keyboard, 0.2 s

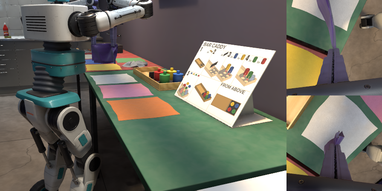R -181 149 1586, 0 100 0, -63 0 -77, 2. L -327 151 1703, 0 100 -1, -63 -1 -77, 2. Base. Camera 361, 0 29 96, 100 -1 0

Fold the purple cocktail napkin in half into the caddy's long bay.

R> x1 L> x1 B 0 0 -6.7
